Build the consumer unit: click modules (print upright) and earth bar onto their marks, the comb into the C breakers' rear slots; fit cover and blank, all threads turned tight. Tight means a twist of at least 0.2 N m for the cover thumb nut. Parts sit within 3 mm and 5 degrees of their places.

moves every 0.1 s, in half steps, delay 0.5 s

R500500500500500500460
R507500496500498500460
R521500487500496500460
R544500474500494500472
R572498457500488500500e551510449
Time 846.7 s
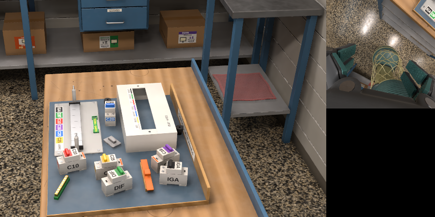C534 R344694645499600502546502411112e367577543

R590500446500484500500e566516434
R600500440500484500500e566520428
R602500439498484499500e563522423
R602498439498482499500e559524424
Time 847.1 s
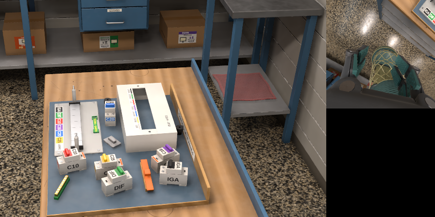C534 R351694641499600502549502413066e370577539

R605498438498482499500e555528421
R605500436499482498500e554530420
R605500438499482498500e549532423
R604498440499482498500e542534423
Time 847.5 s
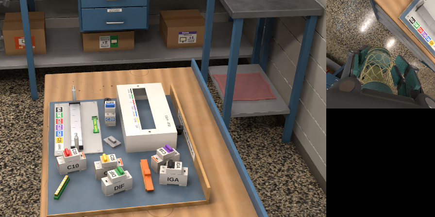C534 R370694630498600502558502419066e385581523

R605500438498482499500e540538424
R605498438498482499500e537538428
R607498438499482498500e532538430
R604498440499482498500e529538433
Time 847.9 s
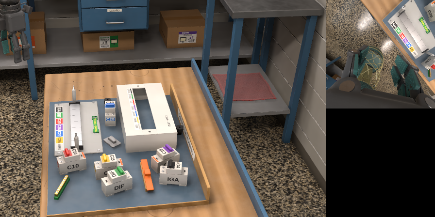C534 R393694616498600501569502428066e398588505

R607500438499484498500e527540437
R604500440500484500500e524538442
R604506440500482500500e522542448
R607516438499482498500e523544453
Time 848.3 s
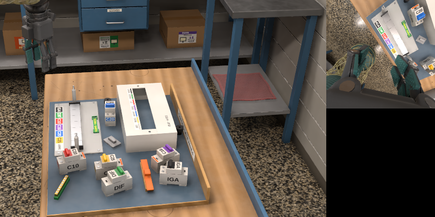C534 R419694600499600501580502440066e406597489

R607526438499482498500e525546459
R604538440499482498500e526548464
R603548442499482498500e526550468
R604556440499482498500e527552475
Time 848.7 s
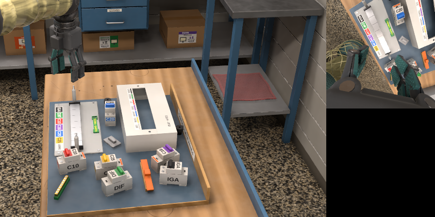C534 R442696587498600501587502451066e412607475

R607562438501482498500e526554477
R606564440501482498500e526554483
R606564440499482498500e527554487
R604562440499482498500e525552493
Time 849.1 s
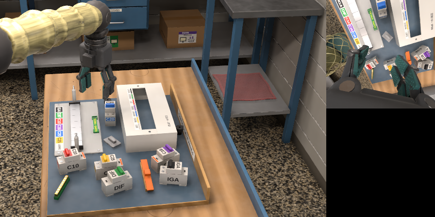C534 R463703575499600500592501461067e418618467

R604558440501484498500e524550497
R604552440501484498500e523550501
R598544446501484498500e523546507
R585536453499484498500e520538510
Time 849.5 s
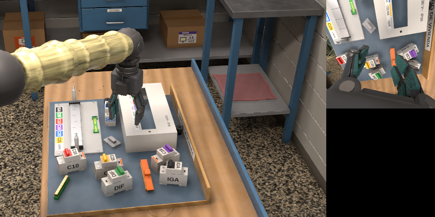C534 R486718561499600500597501475066e424630463

R565522465499488496500e514528508
R542512477501494496500
R524504491501496498500
hold
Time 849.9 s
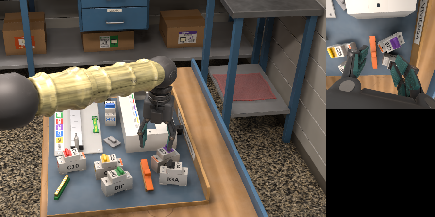C534 R508730547498600500599502487067e429642463

hold
hold
hold
hold
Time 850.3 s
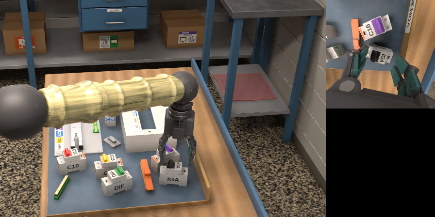C534 R519734541499600500600501493067e432647464

hold
hold
R497496503
hold
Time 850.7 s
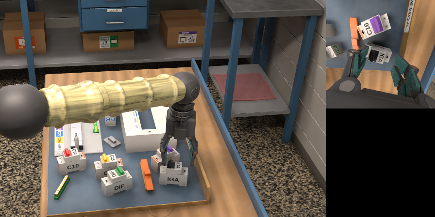C534 R519734541500600500600500494066e432646464

R499498502
hold
R498502499
R492508498
R489518497499502498500
R490528497
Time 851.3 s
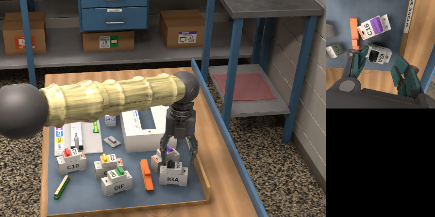C534 R519733541500600500600500494066e432646464

R492532498
R494526498
R498516499
hold
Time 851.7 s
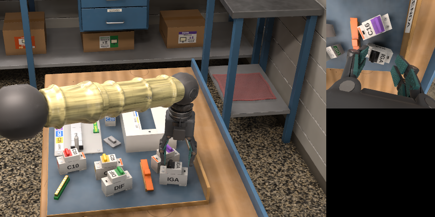C534 R518736541500600500600500493066e431646463

hold
R498498501500500500468
hold
hold
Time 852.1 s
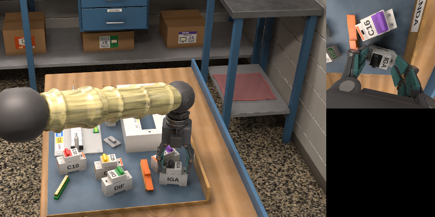C534 R517742540501600500600499493067e432648463

R499498502
hold
hold
R499496502
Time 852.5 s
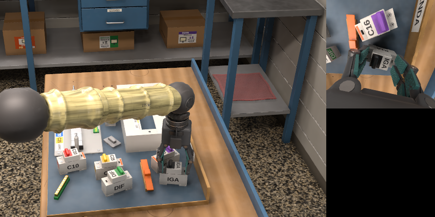C534 R517742540500600500600499493046e432648463

R499484502
R498466501
R492436506e490478493
R483416516e487472494
R466418536500498500500e487464502
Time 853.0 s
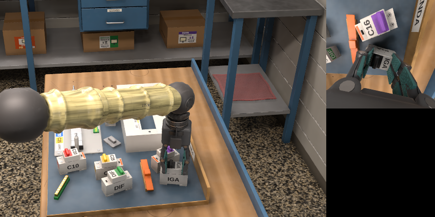C534 R517742540500600500600499493044e432648463

R447434557500496500500e489464509
R429458575500494500500
R418482586499492502500
R414494589499492502500e498474533
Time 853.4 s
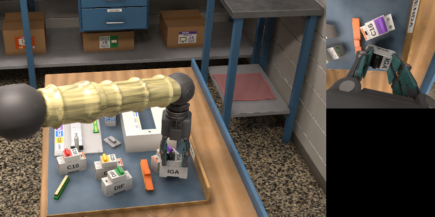C534 R515727543501600500600499493044e430643462

R416498590500494500500e500480534
R417498588500494500500e501480538
R415498587502494501500e502480542
R414498591501494502500e501478551
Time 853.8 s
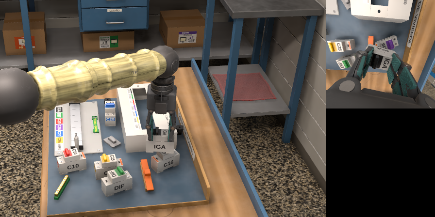C534 R501720557501600500600499497044e428635466

R414498591499492502500e502478557
R416498590500492500500e501480559
R414498589502494501500e498480562
R418498586502494501500e497480564
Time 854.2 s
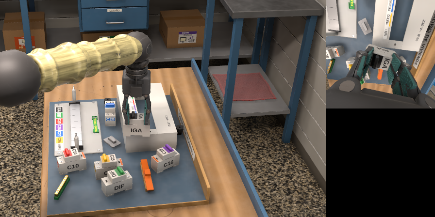C534 R483720576501600500600499502044e428631474

R417498588502494501500e497482570
R414500589500494500500e496484576
R417502588500492500500e493488577
R419512586502492501500e495492580
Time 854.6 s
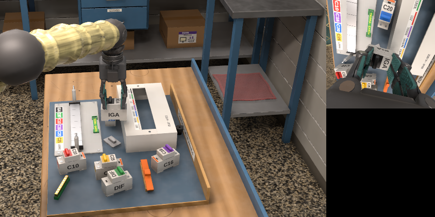C534 R462720598501600500600499508044e428626488

R421530581502494501500e496500582
R436550566500496500500e501512573
R454560547500496500500
R475550526
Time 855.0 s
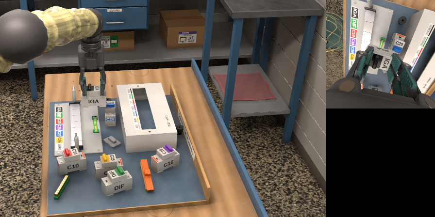C534 R446720615501600499599499512044e426622504

R489532509
R498512501
hold
hold
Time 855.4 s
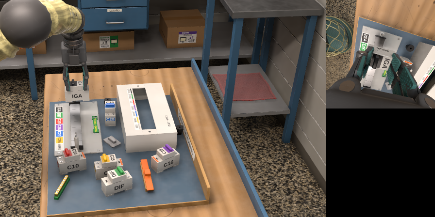C534 R431732631501600499599499517044e426623521

hold
hold
hold
R501498498
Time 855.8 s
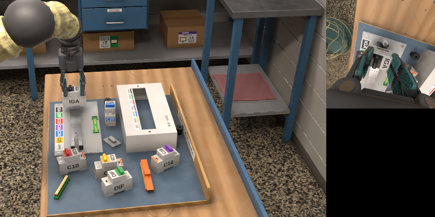C534 R430735631501600500599499516044e427625523

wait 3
R497506503
R496512507
R496514507499500502500
R499514504
R500514500
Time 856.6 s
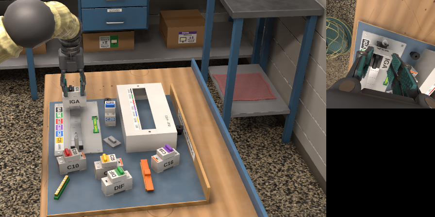C534 R430735631501600500599499516044e427625523

R500512500
R498516499e506512500
R498520499500500500500
R499530498
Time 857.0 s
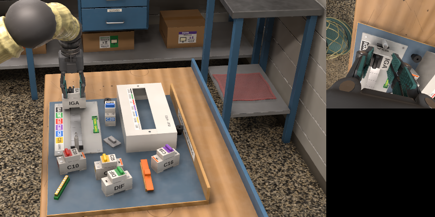C534 R430738632500600499599500516044e427627525

R500538500
R499538498
R499536498
R499530498
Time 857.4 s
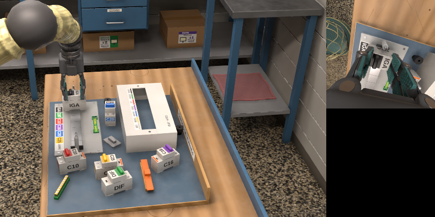C534 R430739632501600500599499516044e428628526

R499520498
R499514498
R499510498
R498508499
